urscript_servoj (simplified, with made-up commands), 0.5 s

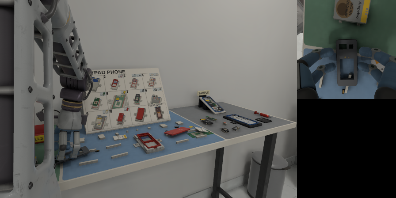R joints -33 11 112 15 63 -31, 647 287 20, -21 14 -97, 55 84 0, 49, tips 18 -33 132, 18 33 132, -18 32 132, -18 -32 132. Torso joints 198. Base. Camera 279 -164 323, 90 37 -23, 38 -92 0
servoj([-0.5846, 0.1941, 1.9633, 0.2653, 1.1028, -0.5395])
rq_move(155)
set_thumb([0.018, -0.033, 0.132])
set_index([0.018, 0.033, 0.132])
set_middle([-0.018, 0.032, 0.132])
set_ring([-0.018, -0.032, 0.132])
set_torso([0.198])
set_base([0.000, 0.000, 0.0000])

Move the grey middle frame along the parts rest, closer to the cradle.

servoj([-0.5836, 0.2014, 1.9727, 0.2669, 1.0849, -0.5449])
rq_move(168)
set_thumb([0.018, -0.029, 0.131])
set_index([0.018, 0.029, 0.131])
set_middle([-0.018, 0.028, 0.131])
set_ring([-0.018, -0.028, 0.131])
